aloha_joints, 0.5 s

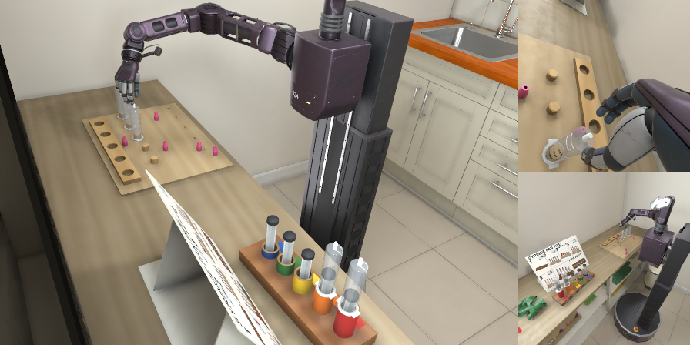R joints 106 69 -114 74 129 -60 -57, 514 -378 159, -1 0 -100, 65 76 0, 39, tips 13 14 104, 20 66 105, 5 65 105, -9 34 55, -18 33 50. Torso joints 631. Base. Camera 879 911 765, -47 -68 -56, -85 53 6
[1.850, 1.211, -1.994, 1.286, 2.247, -1.043, -0.997, 0.48, 0.013, 0.014, 0.104, 0.020, 0.066, 0.105, 0.005, 0.065, 0.105, -0.009, 0.034, 0.055, -0.018, 0.033, 0.050, 0.631, 0.000, 0.000, 0.000]

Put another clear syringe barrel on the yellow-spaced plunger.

[1.737, 1.207, -1.981, 1.277, 2.273, -0.960, -1.061, 0.34, 0.013, 0.019, 0.104, 0.020, 0.060, 0.105, 0.005, 0.060, 0.105, -0.009, 0.034, 0.056, -0.018, 0.033, 0.050, 0.631, 0.000, 0.000, 0.000]
